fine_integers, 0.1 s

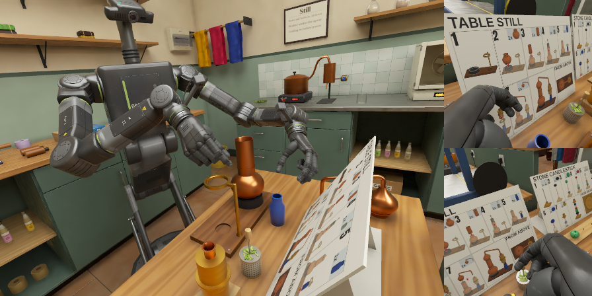R 581 41 250, 31 56 -76, 87 -50 -1, 23, tips 15 20 125, 16 71 125, 6 44 74, -10 40 66, -21 39 60. L 610 238 147, 0 -70 -71, -100 0 1, 68, tips 15 -5 124, 24 -88 125, 6 -88 125, -10 -41 66, -21 -39 60. Base. Camera 992 -218 446, -81 49 -33, 55 83 -11
58061,4088,25022,-23033,-13320,-8349,2270,1502,1961,12453,1551,7105,12533,627,4357,7442,-971,4005,6588,-2143,3876,5966,60996,23846,14741,17668,-17581,7202,6797,1504,-507,12438,2384,-8809,12520,619,-8798,12532,-1013,-4055,6601,-2113,-3884,5977,0,0,0

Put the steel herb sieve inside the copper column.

61886,456,21920,-23804,-12911,-8198,2124,1552,2154,12404,1601,6494,12434,626,4361,7342,-975,4014,6552,-2126,3871,5973,60979,23849,14724,17673,-17585,7195,6793,1492,-519,12439,2382,-8828,12519,613,-8867,12531,-1020,-4061,6544,-2154,-3872,5983,-1,0,0
